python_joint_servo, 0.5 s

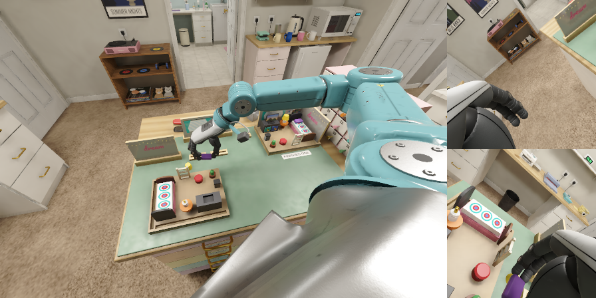R joints 81 75 -85 124 80 -48 1, 424 -249 123, 0 -1 -100, 67 75 -1, 32, tips 15 23 124, 24 70 125, 7 70 125. L joints 115 85 -106 133 74 -58 33, 418 299 196, 0 -1 -100, -94 35 -1, 60, tips 15 -9 125, 24 -84 125, 7 -84 125. Torso joints 318. Base. Head -42 47. Camera 123 -54 534, 51 -46 -73, -67 -74 0
right.servo_j([1.416, 1.311, -1.478, 2.162, 1.404, -0.832, 0.017])
right.gripper.move(0.032)
right.move_thumb(0.015, 0.023, 0.124)
right.move_index(0.024, 0.070, 0.125)
right.move_middle(0.007, 0.070, 0.125)
left.servo_j([2.002, 1.481, -1.849, 2.319, 1.284, -1.006, 0.577])
left.gripper.move(0.060)
left.move_thumb(0.015, -0.009, 0.125)
left.move_index(0.024, -0.084, 0.125)
left.move_middle(0.007, -0.084, 0.125)
torso.move(0.318)
base.move(0.000, 0.000, 0.000)
head.move(-0.735, 0.822)

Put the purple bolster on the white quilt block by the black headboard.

right.servo_j([1.417, 0.978, -1.502, 2.236, 1.153, -0.927, 0.346])
right.gripper.move(0.017)
right.move_thumb(0.016, 0.033, 0.122)
right.move_index(0.023, 0.064, 0.124)
right.move_middle(0.006, 0.066, 0.123)
left.servo_j([2.005, 1.483, -1.847, 2.320, 1.287, -1.008, 0.576])
left.gripper.move(0.059)
left.move_thumb(0.015, -0.010, 0.125)
left.move_middle(0.007, -0.083, 0.125)
